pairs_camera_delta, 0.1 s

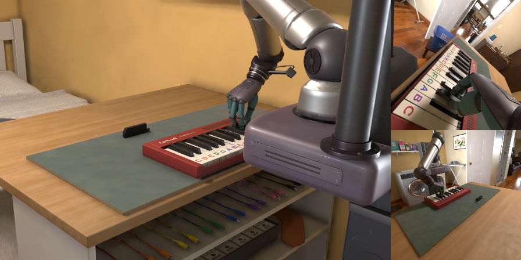R 141 -16 1415, -8 94 32, -71 17 -68, 7, tips 15 36 125, 24 58 126, 6 58 125, -10 43 56, -22 42 51. Base. Camera 496, 3 -95 -32

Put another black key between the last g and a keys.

position x=+0 y=+2 z=+1 rotation rx=-0.2 ry=+0.1 rz=-0.4 grip=+4 thumb thumb_x=+0 thumb_y=-3 thumb_z=+0 index index_x=+0 index_y=+3 index_z=+0 middle middle_x=+0 middle_y=+4 middle_z=+1 ring ring_x=+0 ring_y=+0 ring_z=+0 little little_x=+0 little_y=+0 little_z=+0 | base forward=+0 left=+0 turn_left=+0.0
